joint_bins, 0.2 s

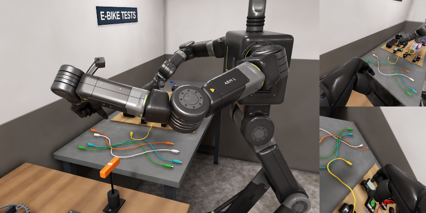R joints 75 57 -94 124 35 -84 75, 424 -260 969, -3 -24 -97, 100 -10 -1, 10, tips 15 29 124, 15 65 125, 7 43 74, -10 40 66, -21 39 60. L joints 71 36 -46 53 106 -93 -23, 543 231 1114, -44 -37 -82, -65 76 0, 11, tips 15 -29 125, 15 -66 126, 6 -44 74, -10 -40 66, -21 -39 60. Torso joints 389. Base. Camera 321 979 1421, 4 -94 -35, -100 -3 -2

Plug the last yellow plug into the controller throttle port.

127 85 114 90 115 118 116 27 128 128 128 128 128 128 128 128 128 128 128 128 128 128 128 128 128 128 128 128 128 128 30 128 128 128 128 128 128 128 128 128 128 128 128 128 128 128 128 128 128 128
